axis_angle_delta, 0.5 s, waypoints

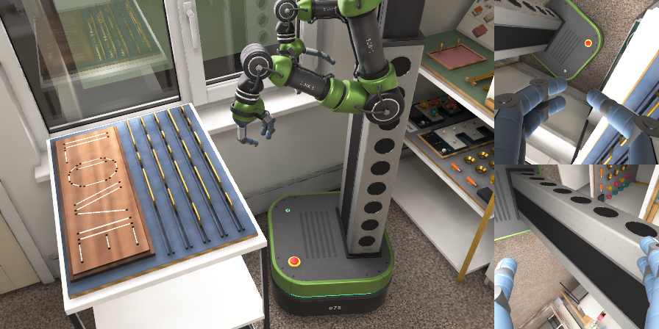R 65 -145 910, -65 27 -71, -76 -20 62, 126, tips 0 -75 146, 12 74 147, -12 74 147. L 265 218 947, -25 -18 -95, 78 54 -31, 21, tips 0 20 145, 12 -19 147, -12 -19 147. Base. Camera 287 1235 1754, 1 -75 -67, -100 3 -5

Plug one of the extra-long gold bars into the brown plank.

right position: 0.0 0.0 0.0
left position: 0.0 0.0 0.0; gripper: 2.2; thumb: 0.0 0.0 0.0; index: 0.0 0.0 0.0; middle: 0.0 0.0 0.0
base: 0.1 2.4 -13.1
